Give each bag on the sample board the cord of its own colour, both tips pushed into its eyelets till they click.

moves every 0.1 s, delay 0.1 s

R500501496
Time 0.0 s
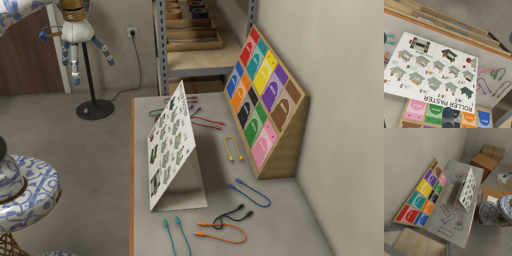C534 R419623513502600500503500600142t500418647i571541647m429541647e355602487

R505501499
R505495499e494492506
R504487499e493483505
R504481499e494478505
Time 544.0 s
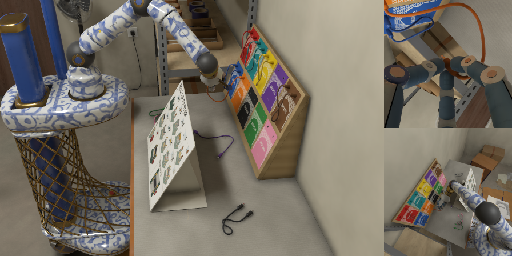C534 R523688614515566574406533490009t500486646i512505648m490504649e457605607

R529500504513525513500
R530502504513523513500
R531504504512520511500
R531506505510515508500
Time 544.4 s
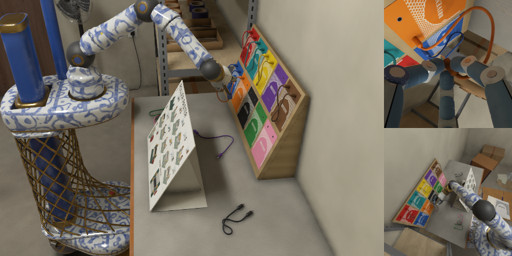C534 R537688615530557577405509530009t500486646i512505648m490504649e460610604

R526506504506508504500
R518505502501503501500
R509503502
R503501502
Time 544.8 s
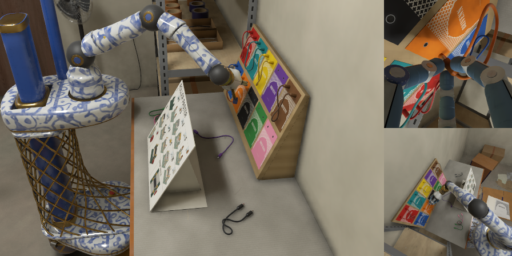C534 R548690616536552577410498543009t500486646i512505648m490504649e464617602

Re501501504
hold
R500500500500501500500
hold
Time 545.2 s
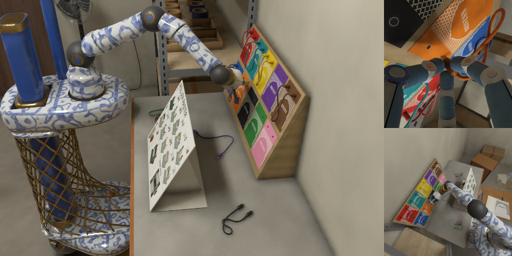C534 R549691617536552577410498544009t500486646i512505648m490504649e464618604

hold
hold
hold
hold
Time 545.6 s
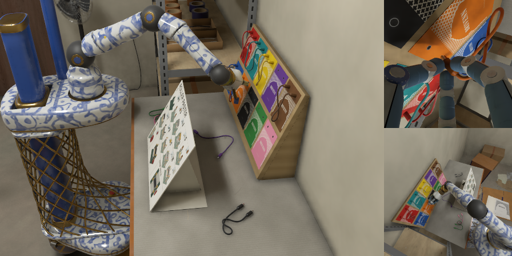C534 R549691617537552577410498544009t500486646i512505648m490504649e464618604

hold
R502500496500500499500
R505500492500500498500
R506501494500501498500
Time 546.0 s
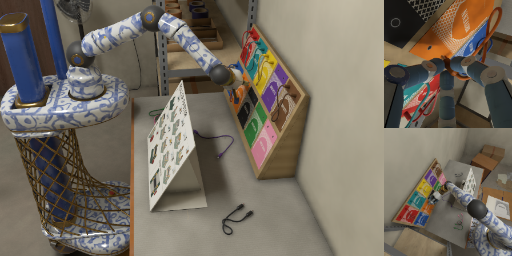C534 R549691616537552577410499544009t500486646i512505648m490504649e464618603

R506502498500501498500
hold
R501500499
hold
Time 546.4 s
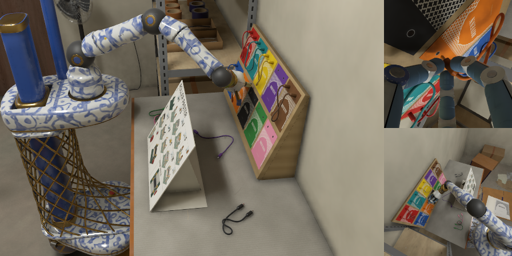C534 R552691615539551576411501545009t500486646i512505648m490504649e465620602

R500500500
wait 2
R501501501500502498500
R503502502500503497500
R503501503
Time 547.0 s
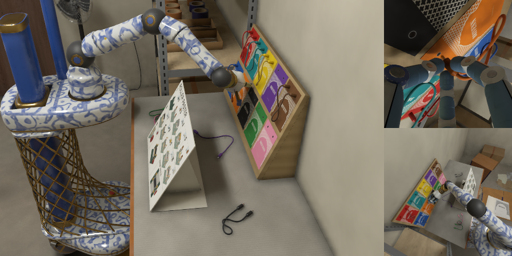C534 R552692614541551576411502546009t500486646i512505648m490504649e465620602

R503501503
R502500503
R502500503
R502500502
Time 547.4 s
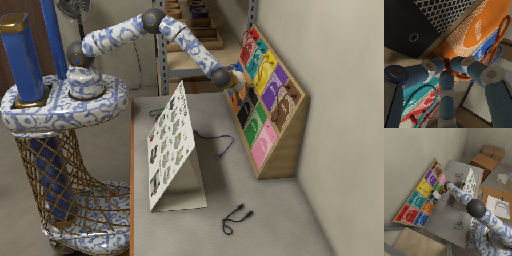C534 R553692616543550575412503547009t500486646i512505648m490504649e465620602

R502501501
hold
hold
hold
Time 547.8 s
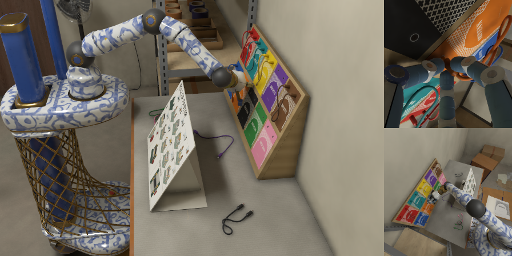C534 R554692616543550575412503547009t500486646i512505648m490504649e465620603

R502501501
hold
R503501501
R503500501
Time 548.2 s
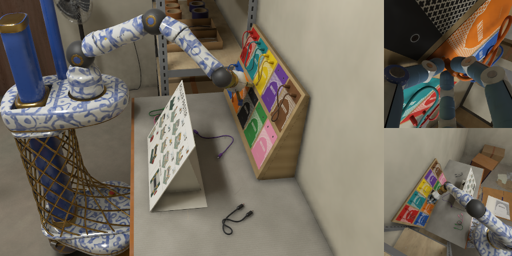C534 R554692616543550575412503547009t500486646i512506648m490504649e466621603

R503501500
hold
R502502500
R501503501
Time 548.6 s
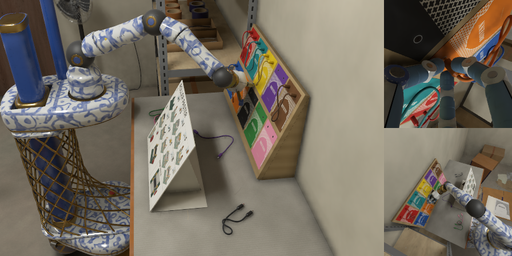C534 R555692616542550575412503547009t500486646i511506648m490504649e466621602

hold
R502501501
hold
hold
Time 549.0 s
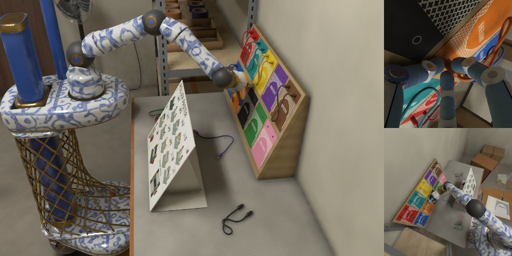C534 R555692616542550575412503547009t500486646i511507649m490505649e466621602

hold
Ri493498497m507498497
Ri498499499m502500499
Rt500499500i501500500m499500500
R501501501t500498500i501500500m499501500
Rt500497500i502501500m499501500
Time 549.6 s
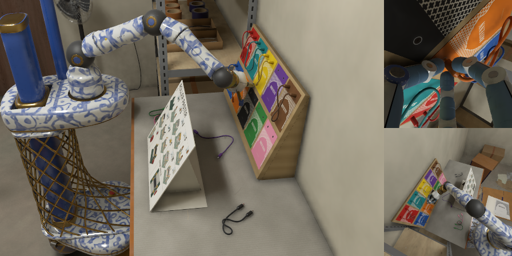C534 R555693616543550575412503547011t500486646i512507649m489505650e466621602

Rt500496501m498502500
Rt500492501i506504499m494504499
Rt500490501i504503499m494505498
Rt500489502i502501499m497503498
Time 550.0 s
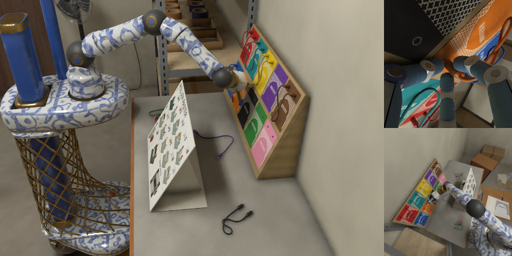C534 R555693616543550575412503547015t500485645i515508648m486507649e466621602

Rt500489502i499500499
R501500500499503498500t500489503i499499499m501500499
R499500501496512493500t500488503
R496500503493521488500t500488504e481464525
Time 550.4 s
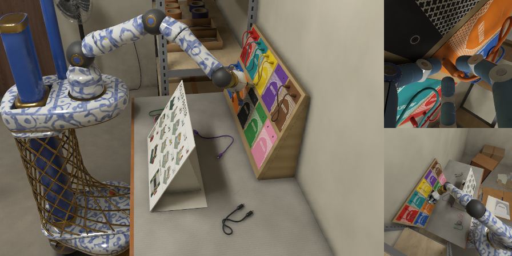C534 R555693617544550574413504549021t500482644i516510647m484509647e465620603

R495501505492527486500t500488504e478464531
R495503506491530486500t500491504e479472534
R495504506491529487500e484484538
R495504505492524490500t500499501e490495538
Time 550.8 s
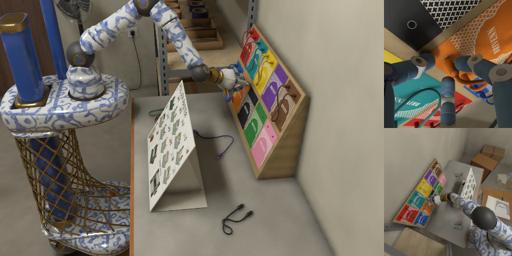C534 R554693618577544546440526576027t500473647i516509647m484509647e457606615

R497502501495514495500t500508499
R499500499498505498500t500511498
R500500499t500509498
Rt500505499
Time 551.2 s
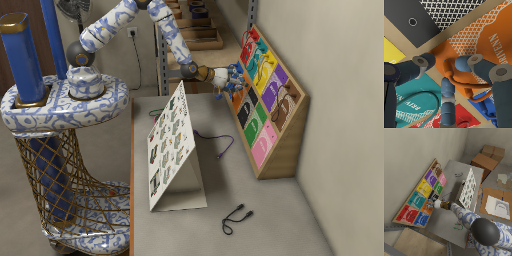C534 R553694618589539524461537584024t500477648i516509647m484509647e454604625

hold
Rt500502500i499500500m501499500
Rt500506500i495498500m504497500
hold
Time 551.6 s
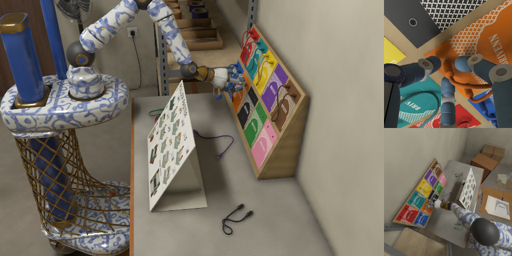C534 R553694618589538524461537584020t500482647i516509647m485509647e454605626

Rt500506500i495497500m505497500
Rt500501499i498499499m502499499
Rt500504497i494496496m506497496
Rt500508495i489493493m511494493
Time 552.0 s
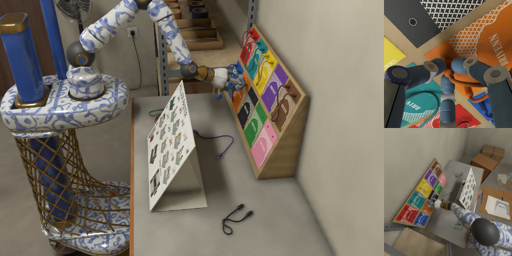C534 R553694618589538524461537584010t500488646i512507647m488507647e454604626

Ri489494493m511494493
hold
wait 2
R500500500
R502500500
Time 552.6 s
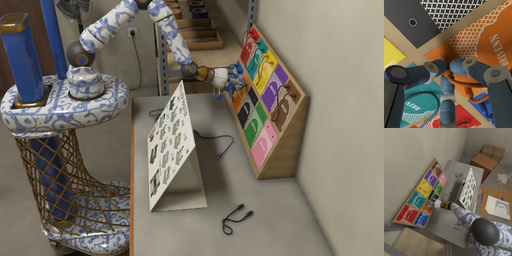C534 R553694618589538524461537584007t500489645i510505645m489506645e454605626

R503501500
R504502501
R505502501t500509496i488494494m512494494
R506502501t500510495i486493492m514493492
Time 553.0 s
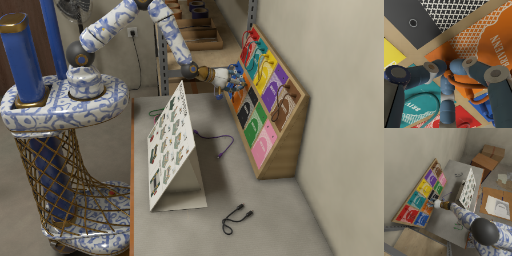C534 R553694618589538524461537584007t500489645i510505645m489506645e454605626

R506503501i485492491m515492491
R506503501t500510495
hold
hold
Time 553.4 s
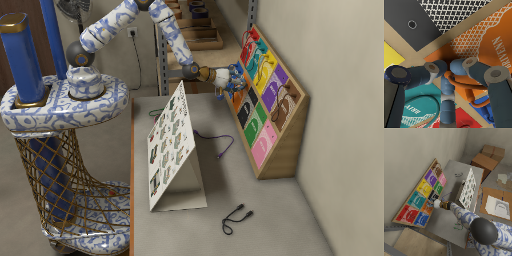C534 R555694618589538524461537584006t500490645i510506645m489506645e455606626

R500500500
R497499500
R497499500t500508496i488494493m513493493
Rt500506497i490496495m510495495
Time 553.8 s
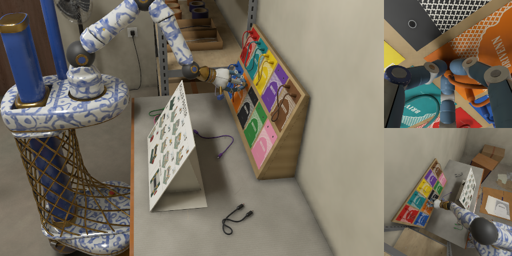C534 R554694619589538524461537584007t500490645i510506645m489506645e455605626

Rt500508496i488495494m512494494
Rt500510495i487494492m514493492
Rt500511494i485492491m516492491
hold
Rt500510495i486493492m514493492
Rt500504498i494497497m506497497
R500500500t500499500i500501500m499500500
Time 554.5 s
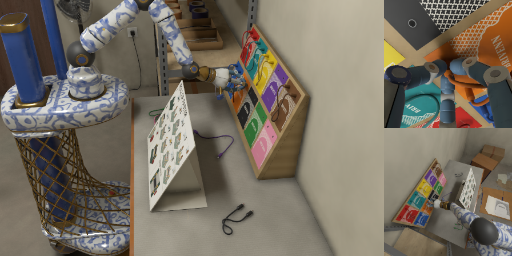C534 R554694619589538524461537584007t500490645i510506645m489506646e455605626

Ri501501500m499501500
R499500500t500498500i501501500m499501500
R498499499t500498500i502501500m499501500
R495498499t500497500i503502500m497502500
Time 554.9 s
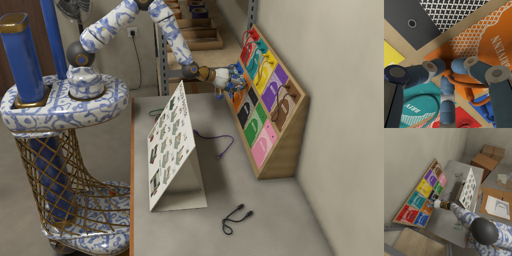C534 R554694619589538524461537584011t500487646i512507646m487507646e455605626

R488494496
R479489493t500498500m498501500
R470482490495497501500t500497500i502501500m499501500
R464474488489493502500m499501500
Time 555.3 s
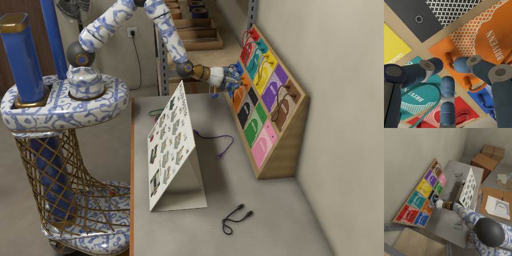C534 R547691616589539524461538584017t500484646i514508646m485508646e452601625

R466463490485490503500t500497501
R473454493483488504500i501501501e451461488
R478449495483487504500e447465485
R481447496484487503500e446470482
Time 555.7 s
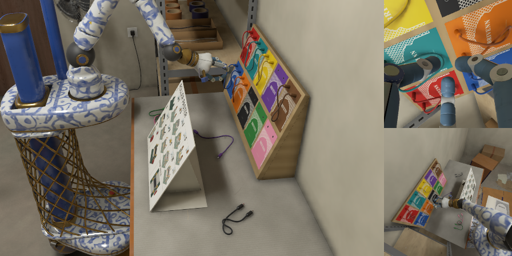C534 R533674613583548527447554566021t500481646i516509646m484509646e434585620

R482445496484486503500e448476481
R483444496485486503500
R486452496487488502500
R490463497489490502500
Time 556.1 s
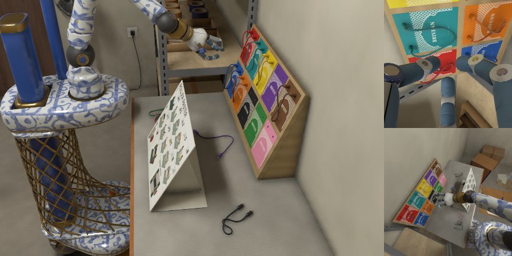C534 R524650611576557531435564540022t500481647i516510647m484509646e411574612

R495478498493494502500
R498491498
hold
hold
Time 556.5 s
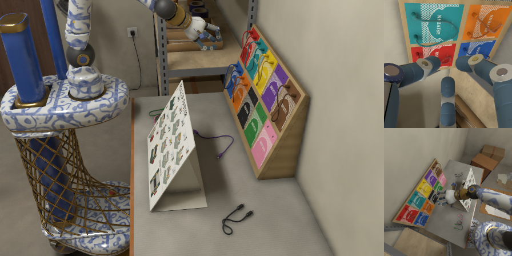C534 R522643610572561532431566530022t500481647i516510647m484509646e404573609

hold
B500498500
B498493500
B497486500
B495480500
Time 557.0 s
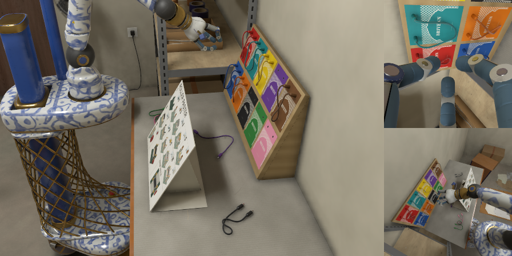C534 R522643609572562532431566530022t500481647i516510647m484509646e404573608

B494474500
B493468500
R500500499 B492463500
B491459500
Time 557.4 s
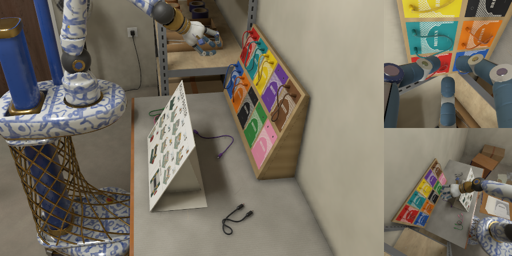C534 R521643595572562532431566530022t500481647i516510647m484509646e403573596

B490456500
B489454500
B489452500
R500500500 B489451500
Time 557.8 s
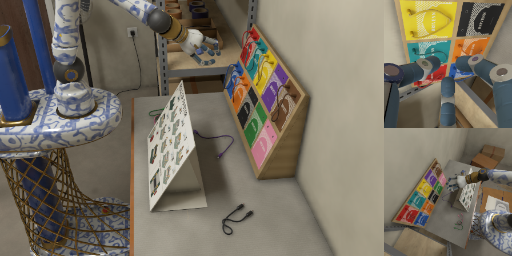C534 R519643575572561532431566530022t500481647i516510647m484509646e401573577

B489451500
B490453500
B490455500
B490458500
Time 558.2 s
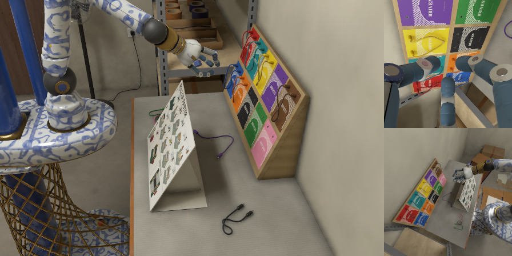C534 R517643553572561532431566530022t500481647i516510647m484509646e399573555

B492462500
B493467500
B494473500
B495479500
